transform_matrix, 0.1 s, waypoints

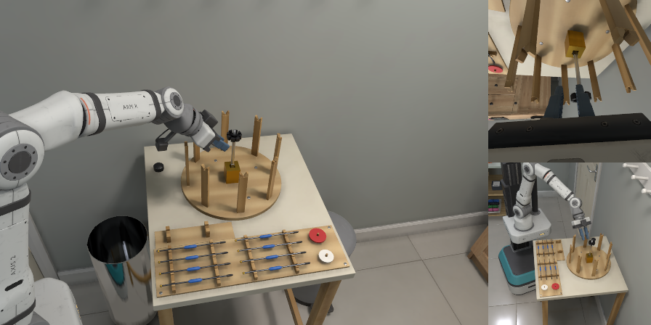R 626 229 180, 67 1 -74, 0 100 2, 20. Camera 235 -482 880, 40 61 -69, 87 -50 6
matrix: -0.743 -0.002 0.669 0.626 0.009 1.000 0.013 0.229 -0.669 0.015 -0.743 0.180; gripper: 0.020

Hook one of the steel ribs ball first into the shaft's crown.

matrix: -0.748 0.007 0.663 0.627 0.016 1.000 0.008 0.183 -0.663 0.016 -0.748 0.186
